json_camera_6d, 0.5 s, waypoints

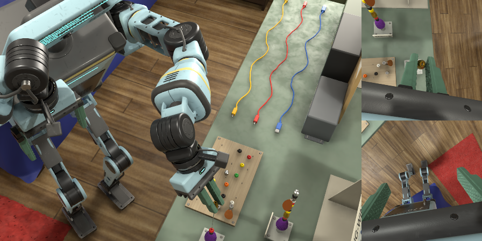R -252 34 887, 1 59 81, -75 53 -38, 110. L 77 186 973, 45 78 45, -63 63 -46, 14. Base. Camera 1142, -1 -59 -81
{"right": {"position": [-0.252, 0.034, 0.887], "rotation": [0.656, 0.607, -0.449, -0.755, 0.531, -0.385], "gripper": 0.110}, "left": {"position": [0.077, 0.186, 0.973], "rotation": [0.636, 0.074, -0.768, -0.629, 0.626, -0.461], "gripper": 0.014}, "base": [0.000, 0.000, 0.000]}

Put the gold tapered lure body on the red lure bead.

{"right": {"position": [-0.252, 0.034, 0.887], "rotation": [0.656, 0.606, -0.449, -0.755, 0.531, -0.385], "gripper": 0.110}, "left": {"position": [0.077, 0.223, 1.025], "rotation": [0.640, 0.069, -0.765, -0.625, 0.627, -0.466], "gripper": 0.010}, "base": [0.000, 0.000, 0.000]}
